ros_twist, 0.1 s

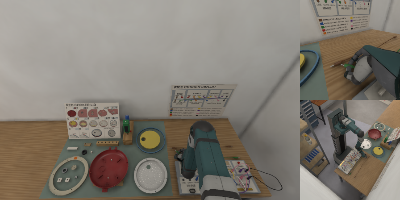R 563 28 7, 48 50 -72, 73 -68 2, 1, tips 18 35 107, 19 56 108, 7 45 62. Base. Camera 24 182 998, 74 8 -66, 10 -99 0

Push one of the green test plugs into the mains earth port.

twist: {linear: {x: 0.036, y: 0.005, z: 0.100}, angular: {x: -0.44, y: -0.36, z: 0.29}}
gripper: {position: 0.000}
thumb: {thumb_x: 0.000, thumb_y: 0.000, thumb_z: 0.000}
index: {index_x: 0.000, index_y: 0.000, index_z: 0.000}
middle: {middle_x: 0.000, middle_y: 0.000, middle_z: 0.000}
cmd_vel: {linear: {x: 0.000, y: 0.000}, angular: {z: 0.00}}
